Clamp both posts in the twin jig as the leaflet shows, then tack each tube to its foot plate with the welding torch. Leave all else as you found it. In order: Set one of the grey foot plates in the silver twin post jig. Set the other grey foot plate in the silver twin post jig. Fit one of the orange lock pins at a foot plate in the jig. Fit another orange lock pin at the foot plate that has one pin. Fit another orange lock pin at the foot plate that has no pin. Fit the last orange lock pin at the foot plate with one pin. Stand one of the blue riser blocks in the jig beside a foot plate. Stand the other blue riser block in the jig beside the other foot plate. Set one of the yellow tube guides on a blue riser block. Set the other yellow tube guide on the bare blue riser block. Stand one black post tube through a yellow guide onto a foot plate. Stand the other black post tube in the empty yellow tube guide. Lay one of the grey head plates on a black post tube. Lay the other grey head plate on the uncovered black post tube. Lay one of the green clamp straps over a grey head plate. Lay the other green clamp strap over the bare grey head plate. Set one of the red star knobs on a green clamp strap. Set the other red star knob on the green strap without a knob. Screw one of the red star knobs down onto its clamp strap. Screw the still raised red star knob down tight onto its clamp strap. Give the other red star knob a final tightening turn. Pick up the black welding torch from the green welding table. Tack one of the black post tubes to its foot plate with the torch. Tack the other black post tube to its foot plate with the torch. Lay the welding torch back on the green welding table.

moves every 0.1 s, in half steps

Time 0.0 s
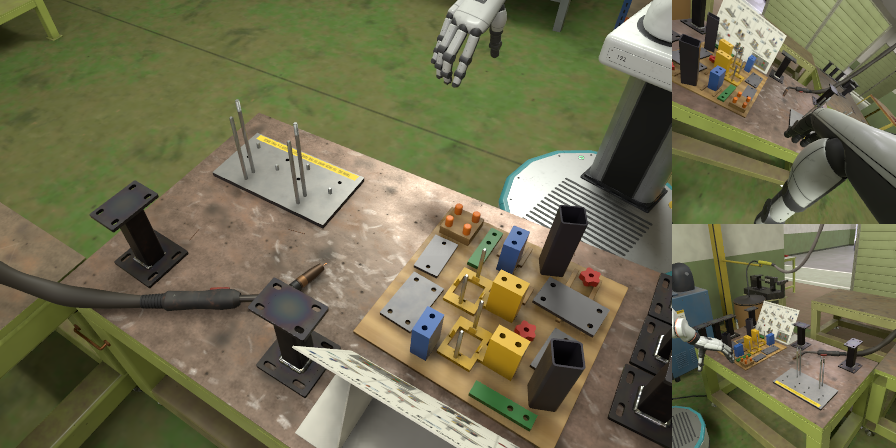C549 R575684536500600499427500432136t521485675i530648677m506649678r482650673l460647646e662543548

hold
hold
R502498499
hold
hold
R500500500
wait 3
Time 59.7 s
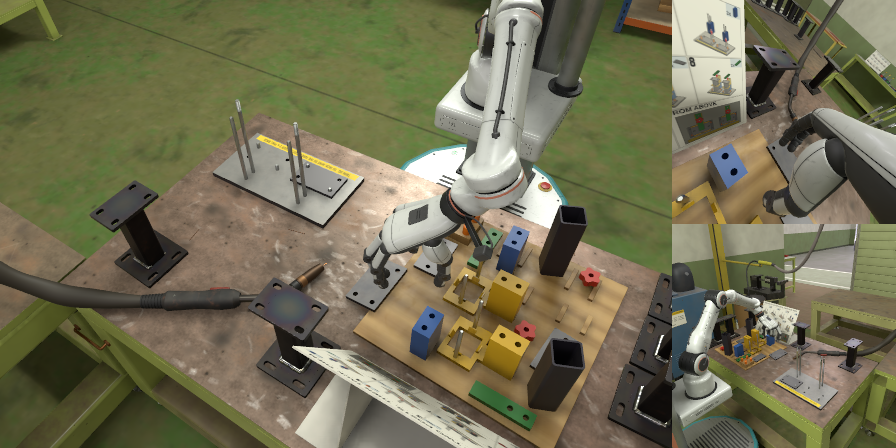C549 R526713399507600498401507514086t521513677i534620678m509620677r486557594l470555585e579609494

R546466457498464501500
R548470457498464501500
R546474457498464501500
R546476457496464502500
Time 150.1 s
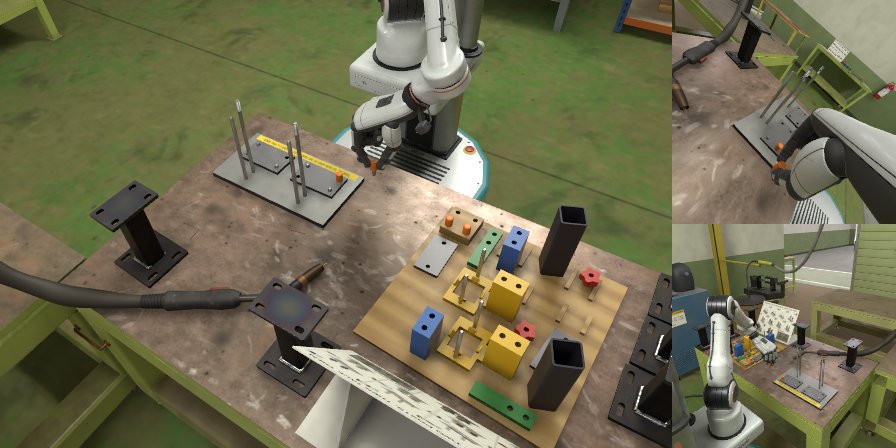C549 R508714486497600500406497533001t522550676i524581677m509564589r486561579l469559572e539594565

R401504535
R400508533
R400510531502500504500
R400510531
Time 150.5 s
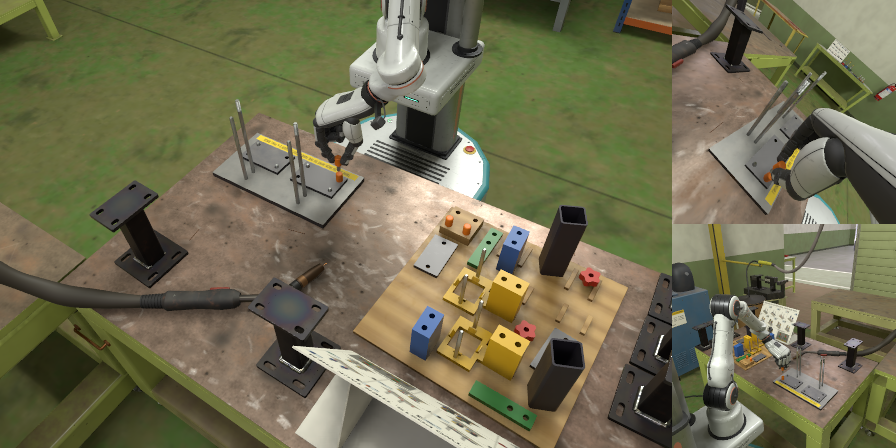C549 R487716493496600500406496533001t522550676i524581677m509564589r486561580l469559572e532592569

R403512530
R411512528501500502500
R423514524
R442514517502500504500
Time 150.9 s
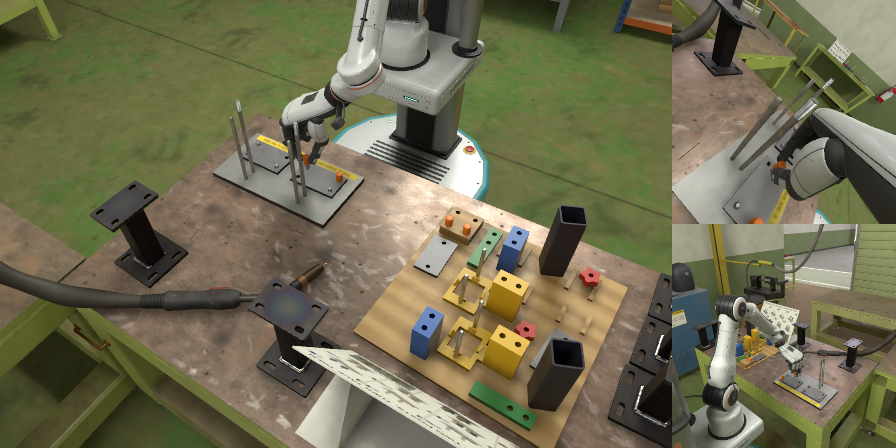C549 R468719498497600501406497533001t522550676i524581677m509564589r486561580l469559572e526593569

R461518512
R480522505
R495524503
R501514502
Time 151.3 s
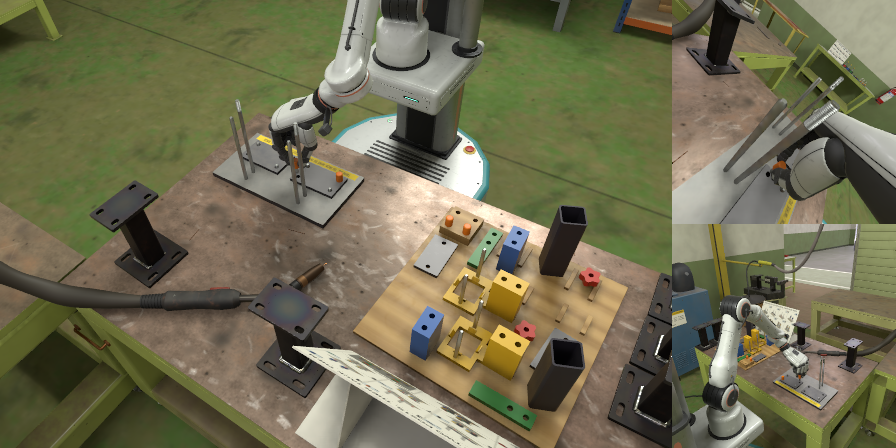C549 R462724499496600502406495533001t522550676i524581677m509564589r486561580l469559572e524595566

hold
hold
hold
hold
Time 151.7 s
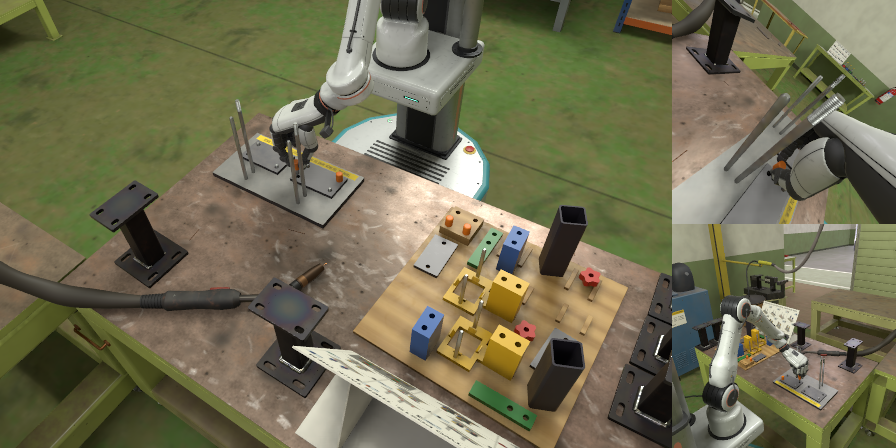C549 R462725500495600502406495533001t522550676i524581677m509564589r486561580l469559572e524595566

R500504500
R500510500
R500512500t508538483
R501510502
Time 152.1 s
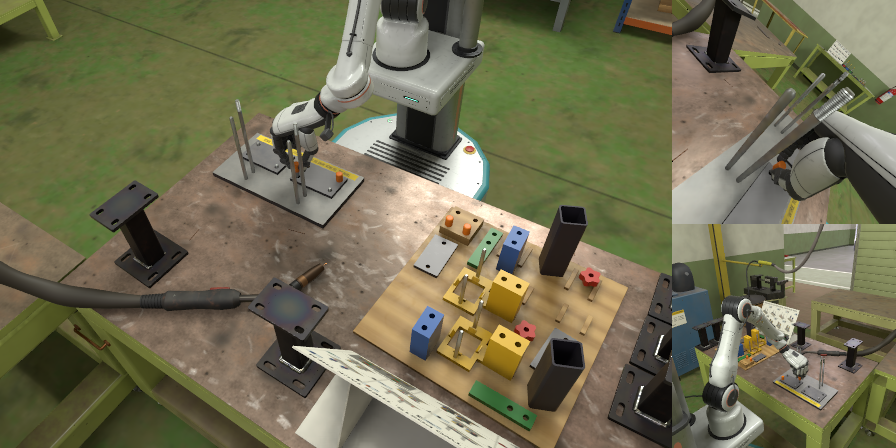C549 R462727499495600502406495533001t523550676i524581677m509564589r486561580l469559572e523596564

R501510502
R501508502
R499506503
R498504501
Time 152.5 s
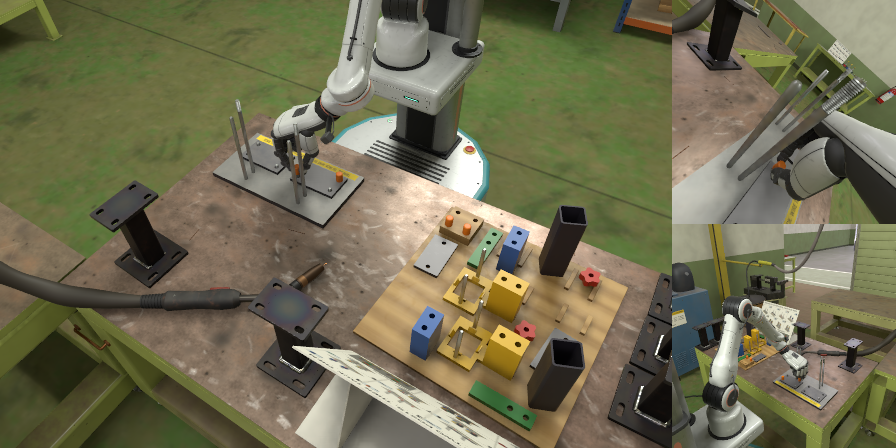C549 R462729499495600502406495533001t524550676i524581677m509564589r486561580l469559572e523596563

hold
hold
hold
R499506503
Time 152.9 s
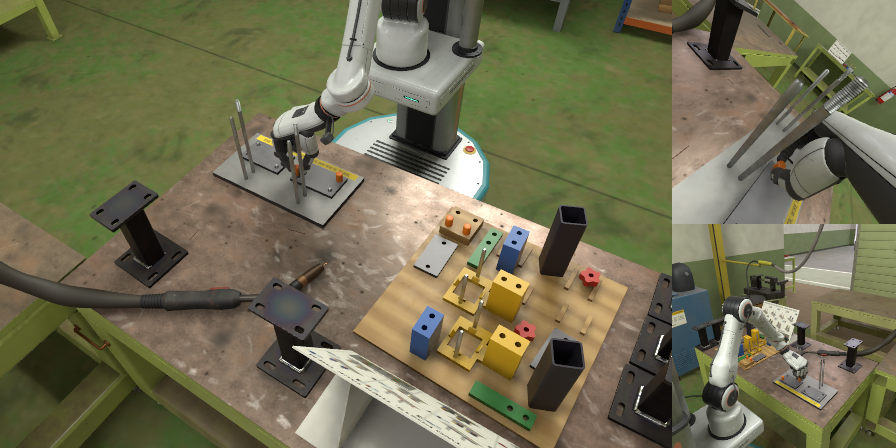C549 R462729499495600502406495533001t524550676i524581677m509564589r486561580l469559572e523596563

R499512503
R499516503
R498516501
R501518502
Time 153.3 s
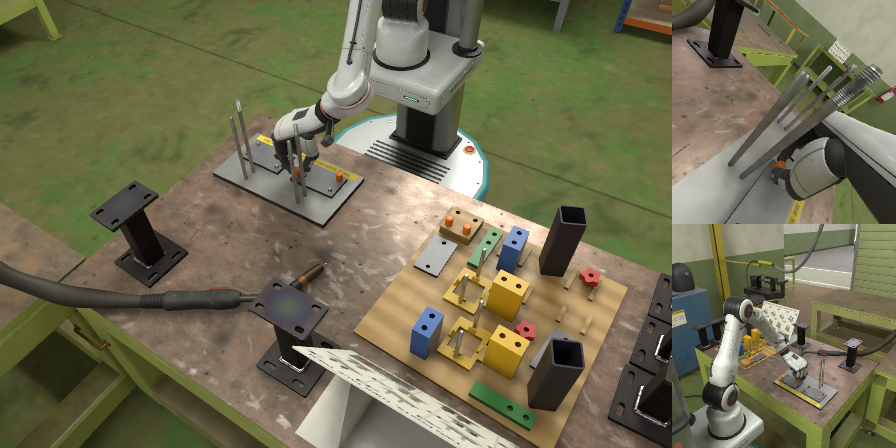C549 R462731499495600502406495533001t524550676i524582677m509564589r486561580l469559572e522597562

R499522503
R499520503
R499520503t503538483
hold
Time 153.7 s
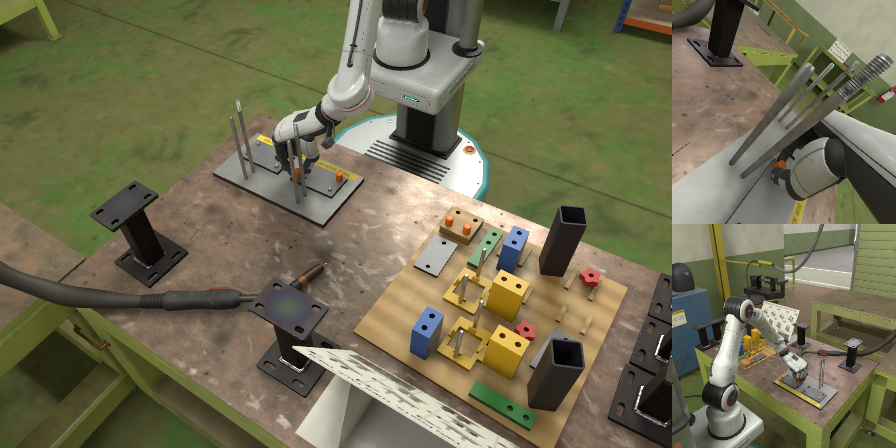C549 R462732499495600501406495533001t523550675i524582677m509564589r486561580l469559572e522598561

hold
R499516503t502520494i503480493
R499510503t501500500i500499500
R499506503t500499500i500501500
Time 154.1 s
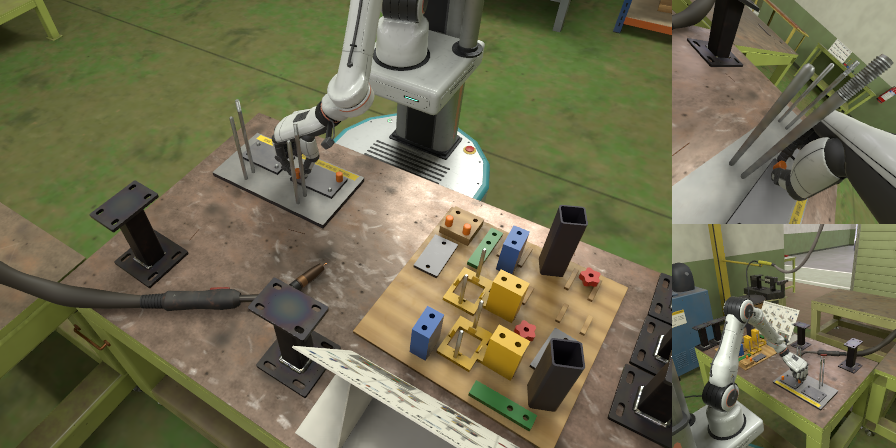C549 R462732499495600501406495533002t522549676i523582678m509564589r486561580l469559572e522598561

R499504503t500499500i500501500
Rt500499500i500502500
Rt501498500i500502500
Rt500492500i499507500m500498504r500497504l501498503
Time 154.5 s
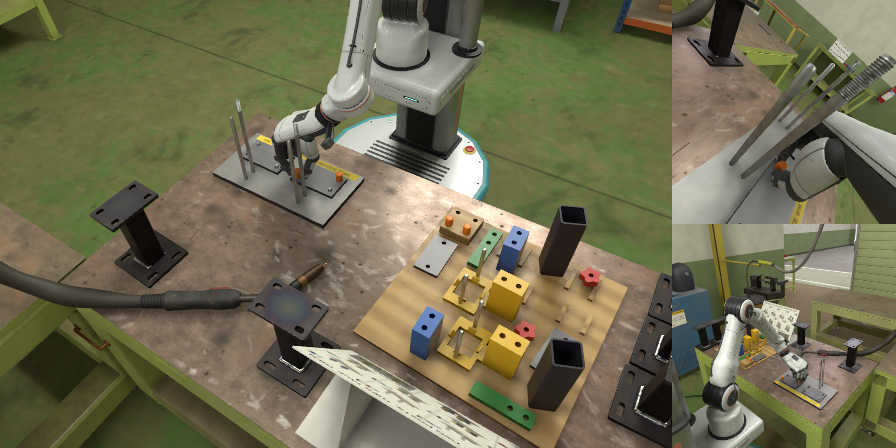C549 R462732499495600502406495533005t523548676i523585678m509564589r486561580l469559572e522598561

Rt499491501m500499505r501495505l501497505
Rt498490501i498505500m500498511r500500507l501497508
R501500502r500499506
Rt498492501m499501506l500500504
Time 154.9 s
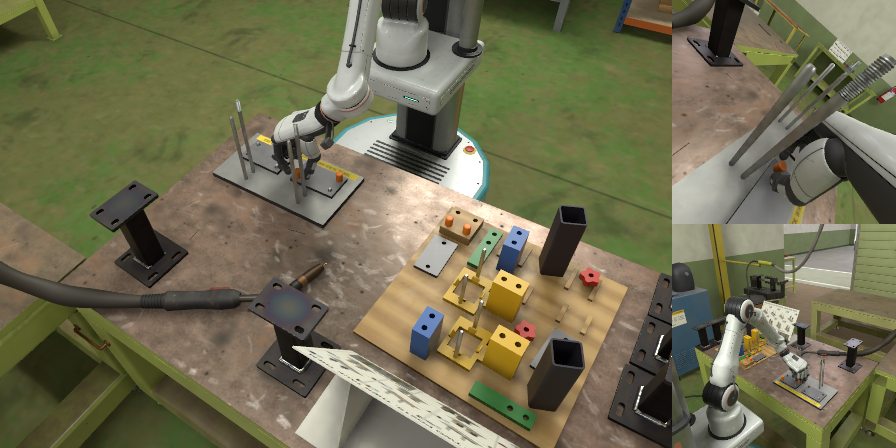C549 R462732499495600502406495533014t522541676i522592678m510561600r486558587l470556580e522598561

Rt499494501m499500503r500500503l500500503
Rt499495502m499500503r500500503
R501502502t499496502m500500503r500500503l501500502
Rm500501503r500500503l501500502
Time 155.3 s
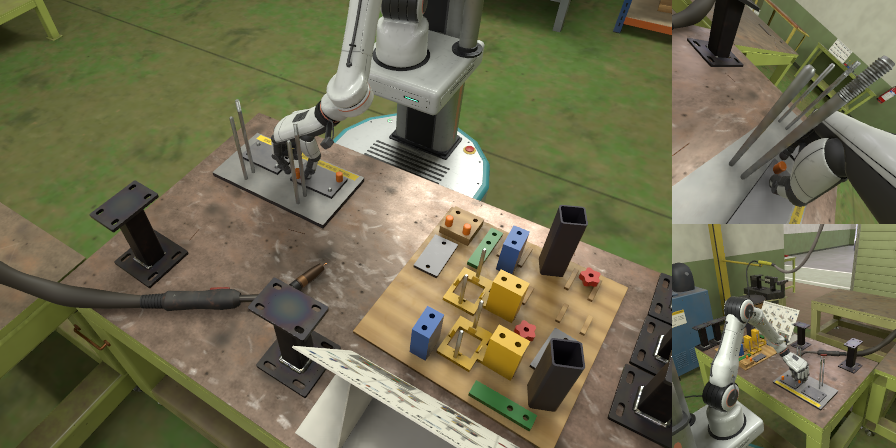C549 R462732499495600501406495533016t521539676i521592678m509561603r486557591l469556583e522597561

Rt499497501r500500502
hold
Rm500500501
Rt500497501
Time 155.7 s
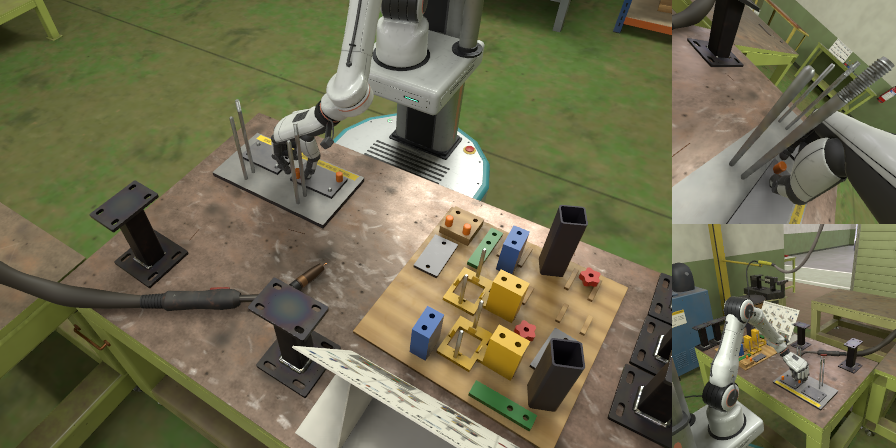C549 R462732499495600501406495533016t521540677i521592678m509562605r486557593l470556585e522597561

hold
Rt500498500
Rt500498500
hold
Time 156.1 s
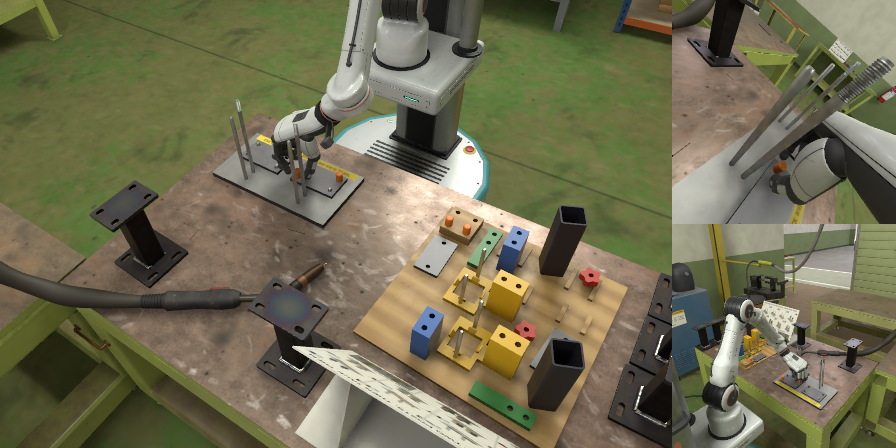C549 R462732499495600501406495533016t521540677i521592678m509562605r486557593l470556585e522597561

hold
hold
hold
R501486502
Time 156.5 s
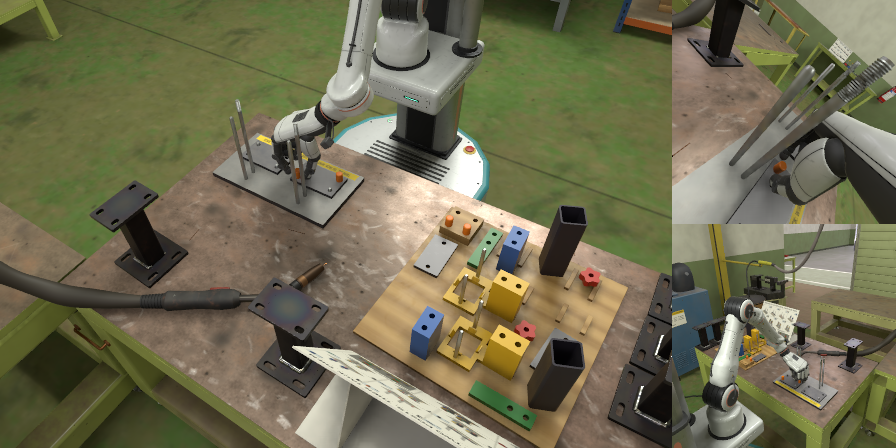C549 R462732499495600501406495533016t521540677i521592678m509562605r486557593l470556585e522597561

R504470503t500499500
R518462496t500501500
R539464490498500501500t501502500
R565464482496498502500
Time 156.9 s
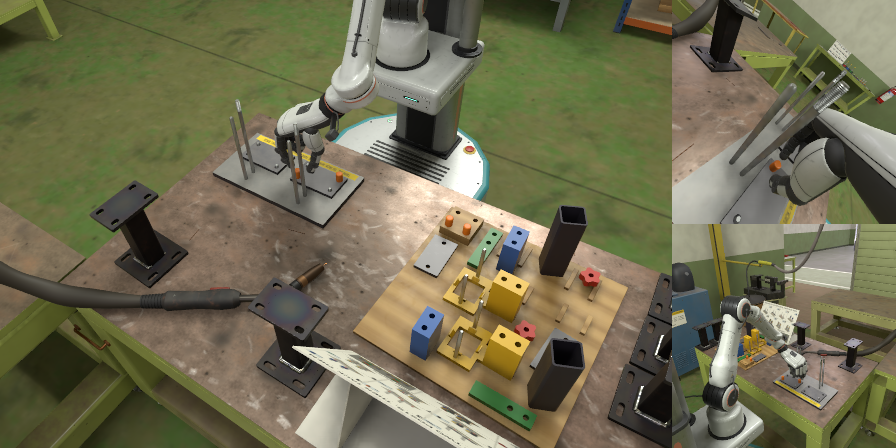C549 R465726498495600501406495533016t521539677i521592678m509562605r486557593l470556585e525595565

R582464477t500501500
R591464471498496501500
R597466466497492499500
R598470463501484497500
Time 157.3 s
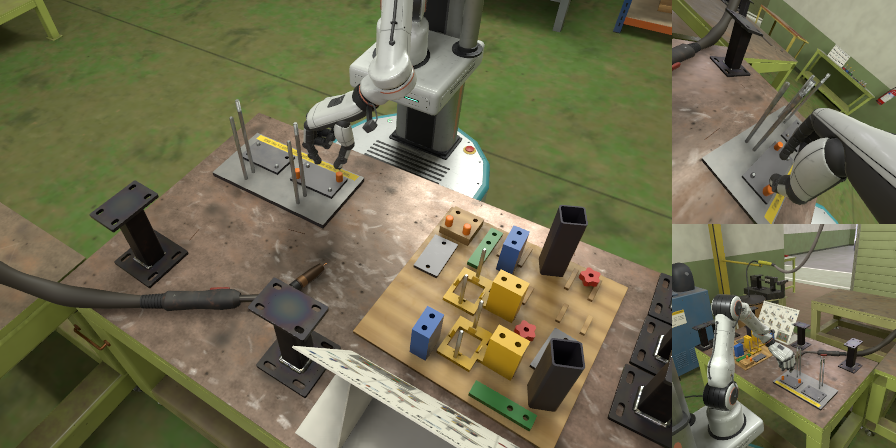C549 R483719493493600499405494531015t521540677i521592678m509562605r486557593l470556585e533593568

R598474459503478496500
R595482453503478496500
R593490448502478495500
R591496444501478493500
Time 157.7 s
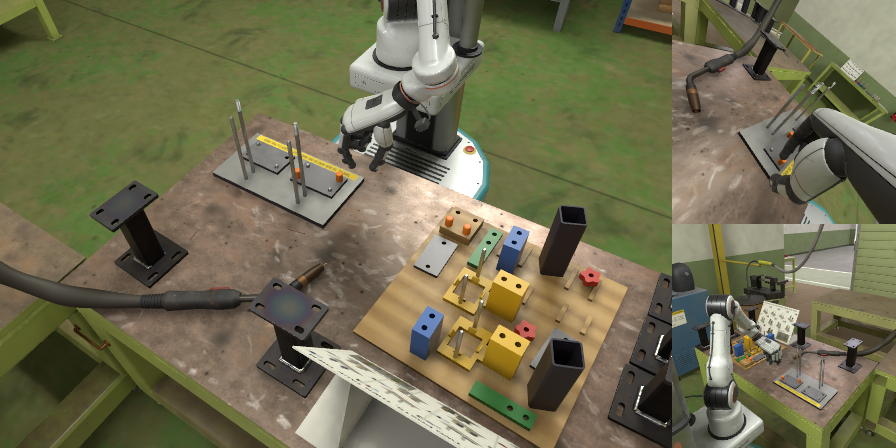C549 R507714482494600500401494514015t521540677i521592678m509562605r486557593l470556585e539593567

R590500443499478494500
R590502443499480494500
R592500442499482494500
R590500443500484496500
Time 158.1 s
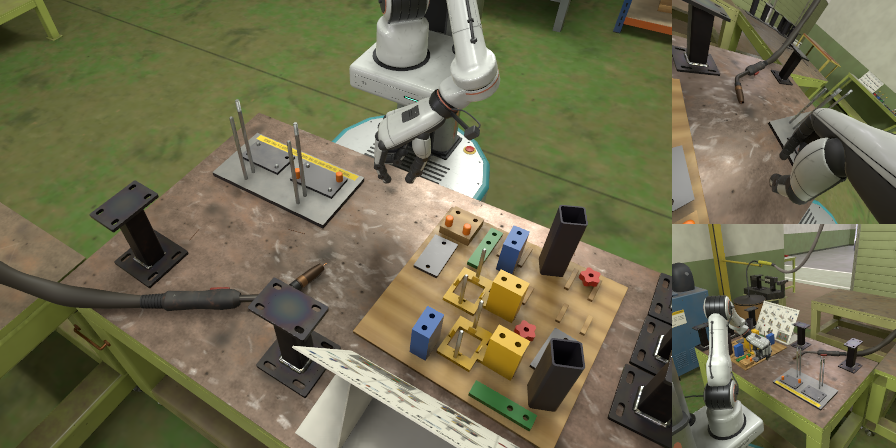C549 R527714470497600500400497500015t521540677i521592678m509562605r486557593l470556585e545597561

R591502440498484496500
R589504441498484496500
R590504443500484496500
R586504444500486496500
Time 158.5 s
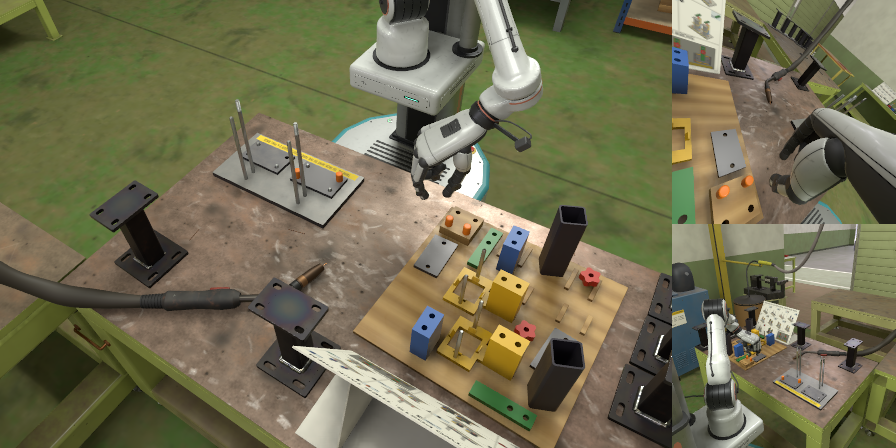C549 R547715458498600500401498489015t521540677i521592678m509562605r486557593l470556585e553603553

R579504448498486496500
R562506458498488496500
R546510471498492496500
R525516483
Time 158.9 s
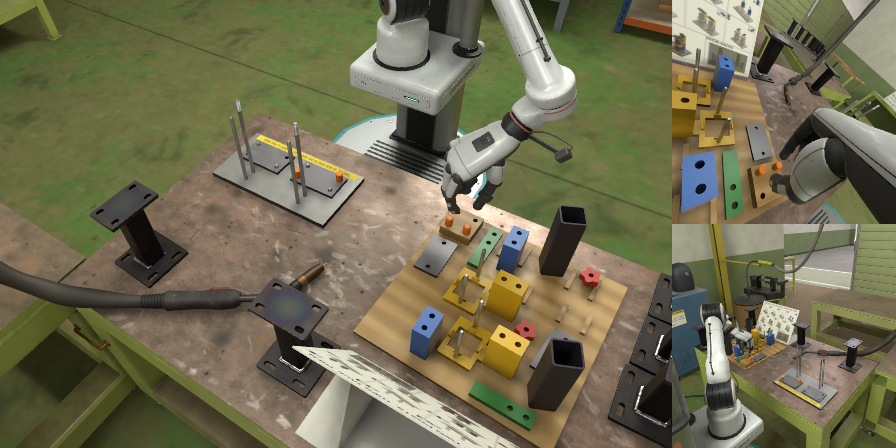C549 R562716449499600501402499481015t521540677i521592678m509562605r486557593l470556585e559610547

R508520494
hold
R498502501
R499498503499498498500
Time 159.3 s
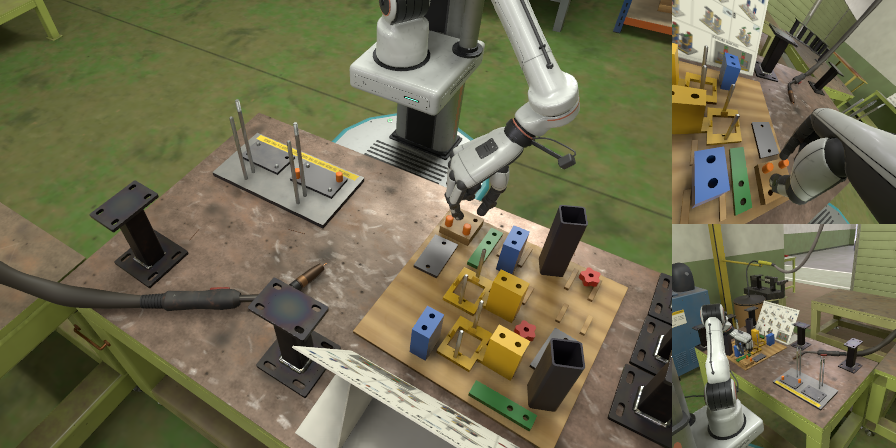C549 R563719448500600500402500480015t521540677i521592678m509562605r486557593l470556585e560611546

hold
hold
hold
hold
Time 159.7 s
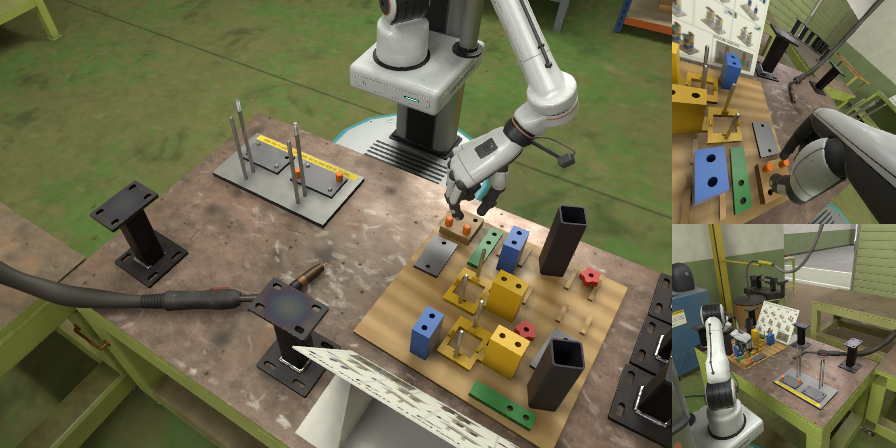C549 R563719448500600500402500480015t521540677i521592678m509562605r486557593l470556585e560611546

hold
hold
hold
hold
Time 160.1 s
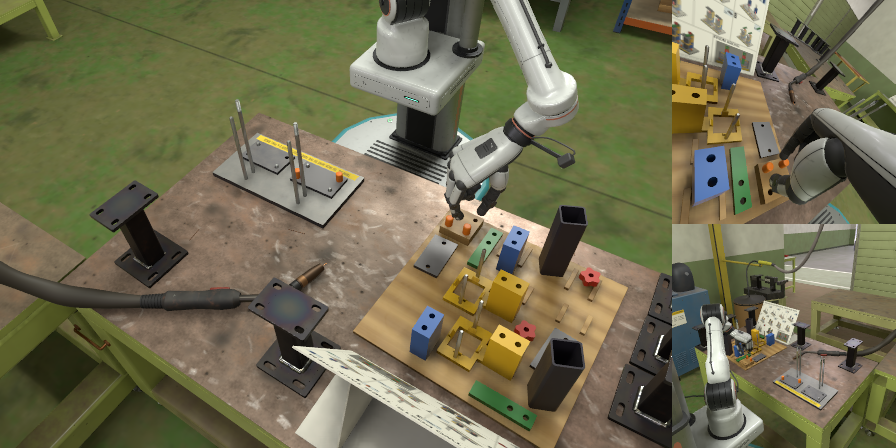C549 R563719448500600500402500480015t521540677i521592678m509562605r486557593l470556585e560611546

R500500500
R496512495
R493526490
R494530492498500501500
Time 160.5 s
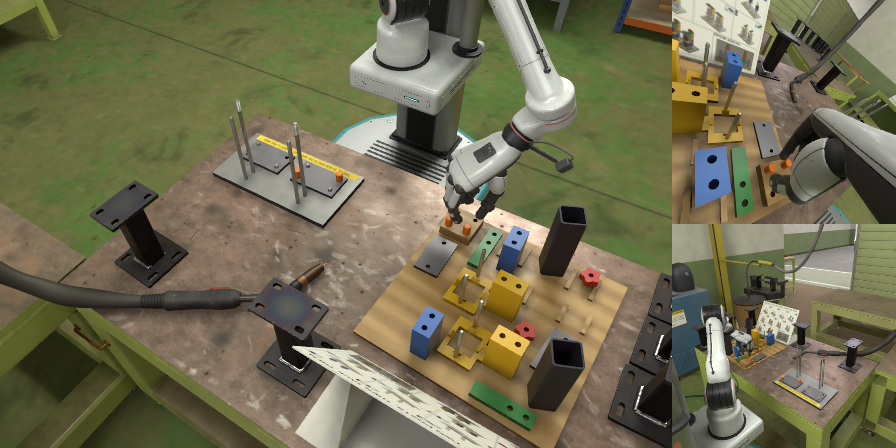C549 R562722447500600500402500480015t521540677i521592678m509562605r486557593l470556585e560612544

R496528495
R497526499
R497522499
R500510500
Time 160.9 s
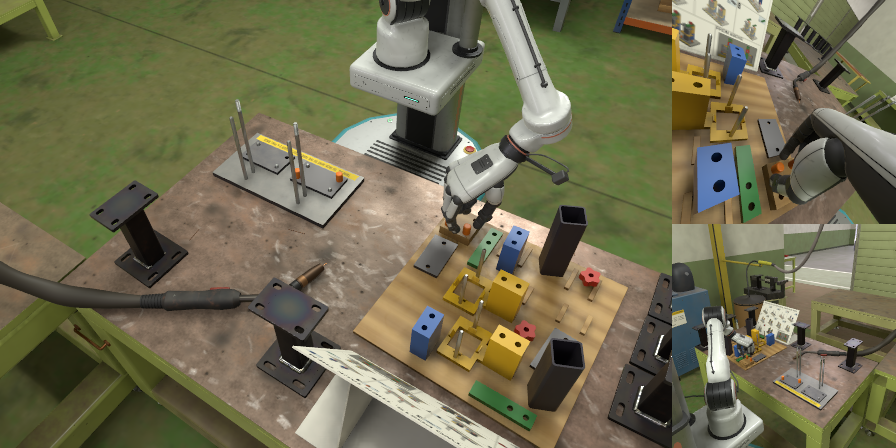C549 R562728445500600500402500480015t521540677i521592678m509562605r486557593l470556585e561615542

R499502503
hold
hold
hold
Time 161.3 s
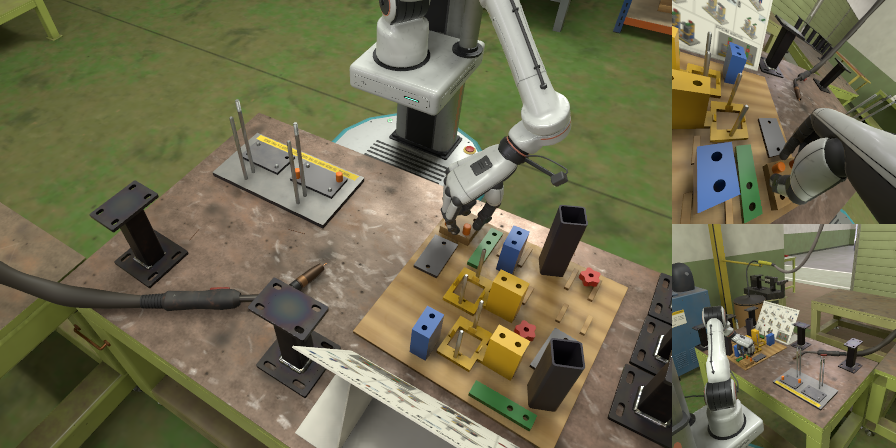C549 R561729445500600499402500480015t521540677i521592678m509562605r486557593l470556585e561615542

Rt500504499i500498500
Rt500509500i501493501
Rt500512500i501489501
Rt500501500i500497500
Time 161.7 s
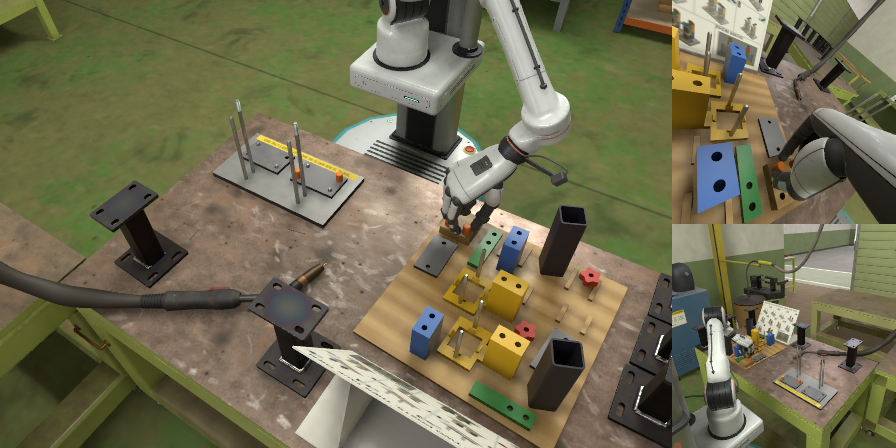C549 R561729445500600499402500480005t521548677i522586679m509562606r486557593l470556585e561615542

Rt501509497i501490496m500500498r500500499l500500498
Rt502522492i503480491m500499495r500500496l500500496
Rt504534486i506470486l501500496
Rt505538483i507466484m500500495r500500496l501501496
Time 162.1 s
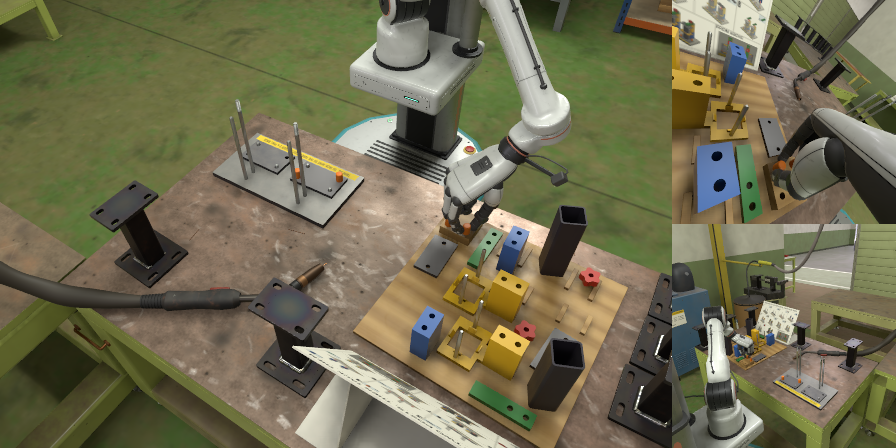C549 R562729445500600499402500480001t521549676i523582677m509562602r486557591l470556582e561615542

R500494500t506538483i504465483m500500495r500500496l501501496
R500478500i500465483r500500496
R499464503t512537484m500500496r500501496l500501497
R499458503i506465484m500500496r500501496l500501497
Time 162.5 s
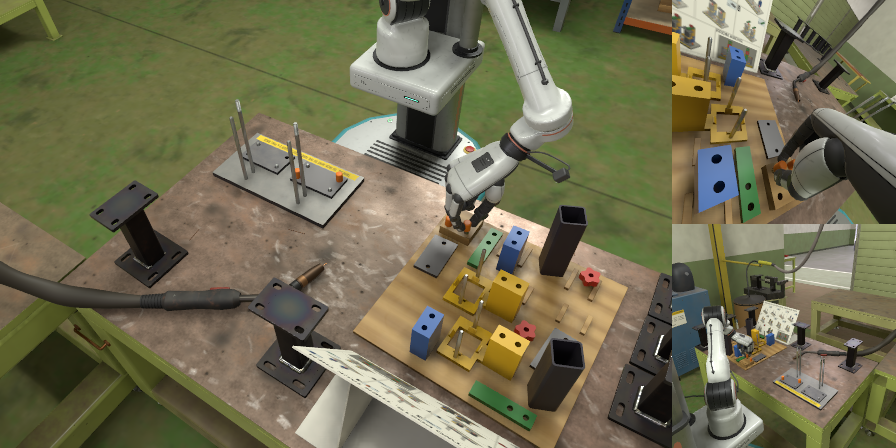C549 R562725445500600499402500480000t518551675i523582677m509562596r486557585l470557577e560614543

R499466503
R499480503m500500496r499501497l500501497
hold
Rm500501497r499502498l500501498
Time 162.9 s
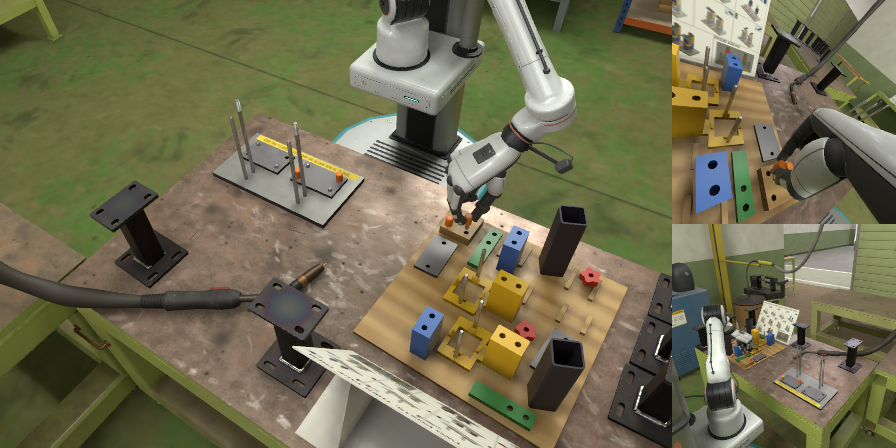C549 R562721446500600499402500480000t520551675i524582677m509562592r486558581l469559573e560612545

hold
Rt509538483m500502498r500502498
hold
hold
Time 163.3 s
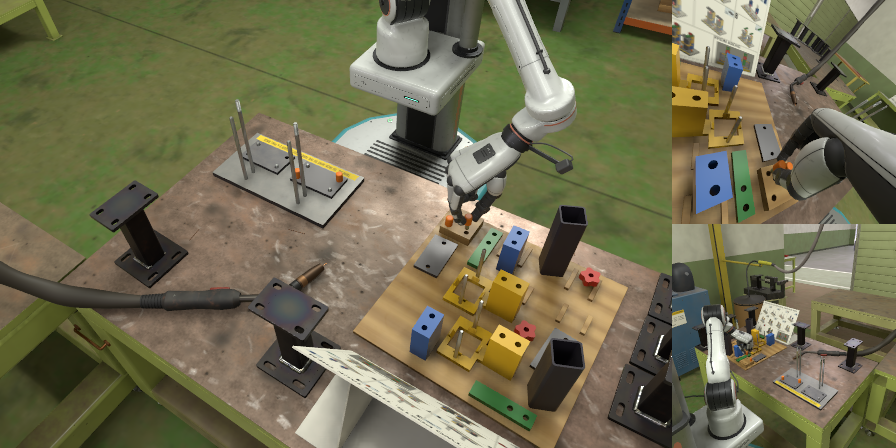C549 R562721445500600499402500480001t520551675i524583677m509564589r486560580l469559572e560612545

hold
hold
hold
hold
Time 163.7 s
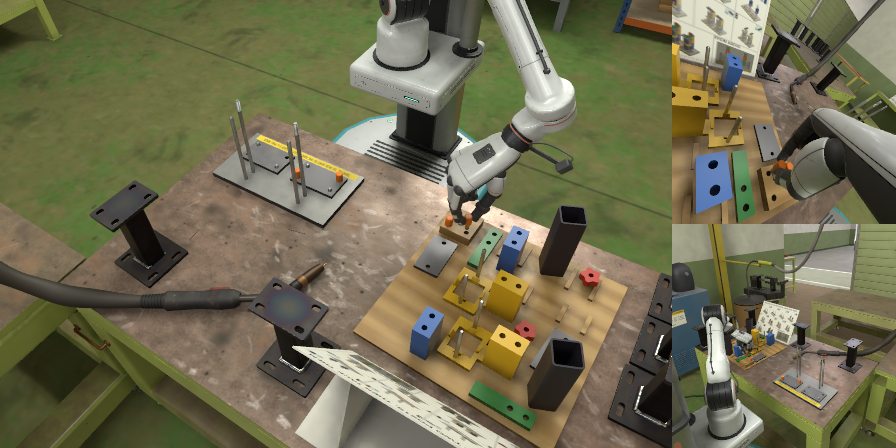C549 R562721445500600499402500480001t520551675i524583677m509564589r486561579l469559572e560612544

hold
Rt510538483
hold
hold
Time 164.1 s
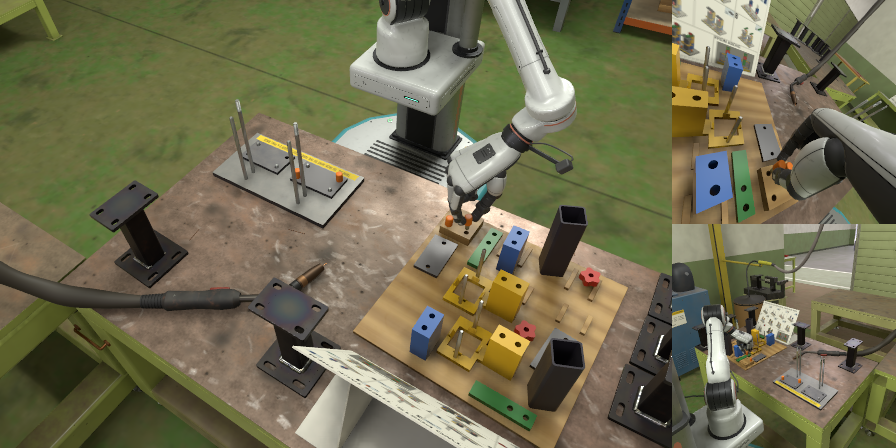C549 R562721445500600499402500480001t522551675i524583678m509564589r486561579l469559572e560612544

hold
hold
hold
hold
